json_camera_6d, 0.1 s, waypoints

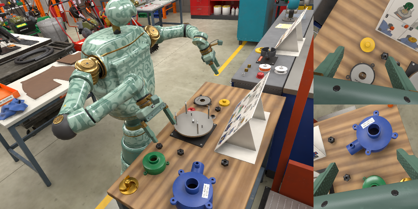R 29 100 862, 53 83 17, -61 51 -60, 110. L 360 -214 1318, 56 72 40, -27 62 -74, 78. Base. Camera 1717, -13 -81 -57
{"right": {"position": [0.029, 0.100, 0.862], "rotation": [0.582, -0.217, -0.784, -0.615, 0.514, -0.598], "gripper": 0.110}, "left": {"position": [0.360, -0.214, 1.318], "rotation": [0.781, -0.307, -0.545, -0.269, 0.622, -0.736], "gripper": 0.078}, "base": [0.000, 0.000, 0.000]}

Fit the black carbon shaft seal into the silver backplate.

{"right": {"position": [0.028, 0.100, 0.862], "rotation": [0.585, -0.217, -0.781, -0.611, 0.515, -0.601], "gripper": 0.110}, "left": {"position": [0.356, -0.182, 1.311], "rotation": [0.774, -0.223, -0.592, -0.351, 0.628, -0.695], "gripper": 0.078}, "base": [0.000, 0.001, 0.001]}
